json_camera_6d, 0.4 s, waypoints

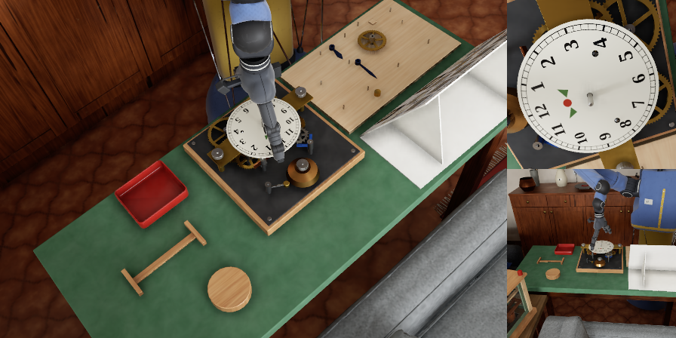R 18 -119 1233, 8 49 87, -31 -82 49, 152, tips 0 -119 157, 15 118 160, -15 117 161. Camera 1929, -10 -53 -84
{"arm": {"position": [0.018, -0.119, 1.233], "rotation": [-0.948, 0.307, -0.086, -0.309, -0.818, 0.486], "gripper": 0.152, "thumb": [0.000, -0.119, 0.157], "index": [0.015, 0.118, 0.160], "middle": [-0.015, 0.117, 0.161]}}

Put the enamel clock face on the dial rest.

{"arm": {"position": [0.022, -0.104, 1.255], "rotation": [-0.948, 0.307, -0.087, -0.309, -0.818, 0.485], "gripper": 0.152, "thumb": [0.000, -0.106, 0.167], "index": [0.015, 0.104, 0.169], "middle": [-0.015, 0.102, 0.171]}}
